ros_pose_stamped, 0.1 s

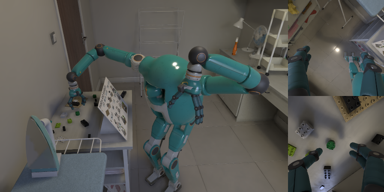R 454 -504 822, 0 0 -100, -100 -8 0, 70, tips 0 -44 145, 12 43 146, -12 43 146. L 359 379 1152, 22 0 -97, 0 -100 0, 126, tips 0 75 145, 12 -74 147, -12 -74 147. Base. Camera 939 771 1618, -59 -64 -49, -74 68 -1
right_pose: {position: {x: 0.4537, y: -0.5037, z: 0.8216}, orientation: {x: 0.734, y: -0.679, z: -0.003, w: 0.000}}
right_gripper: {position: 0.0698}
right_thumb: {thumb_x: 0.0000, thumb_y: -0.0438, thumb_z: 0.1448}
right_index: {index_x: 0.0115, index_y: 0.0431, index_z: 0.1463}
right_middle: {middle_x: -0.0115, middle_y: 0.0430, middle_z: 0.1464}
left_pose: {position: {x: 0.3589, y: 0.3791, z: 1.1521}, orientation: {x: -0.994, y: -0.001, z: -0.112, w: 0.001}}
left_gripper: {position: 0.1261}
left_thumb: {thumb_x: 0.0000, thumb_y: 0.0751, thumb_z: 0.1454}
left_index: {index_x: 0.0115, index_y: -0.0741, index_z: 0.1465}
left_middle: {middle_x: -0.0115, middle_y: -0.0741, middle_z: 0.1465}
base: {forward: 0.0000, left: 0.0000, turn_left: 0.000}

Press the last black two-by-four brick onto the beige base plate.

right_pose: {position: {x: 0.4600, y: -0.4760, z: 0.8192}, orientation: {x: 0.833, y: -0.553, z: -0.002, w: -0.002}}
right_gripper: {position: 0.0703}
right_thumb: {thumb_x: 0.0000, thumb_y: -0.0437, thumb_z: 0.1448}
right_index: {index_x: 0.0115, index_y: 0.0439, index_z: 0.1463}
right_middle: {middle_x: -0.0115, middle_y: 0.0434, middle_z: 0.1464}
left_pose: {position: {x: 0.3589, y: 0.3791, z: 1.1520}, orientation: {x: -0.994, y: -0.001, z: -0.112, w: 0.001}}
base: {forward: -0.0002, left: 0.0000, turn_left: 0.000}
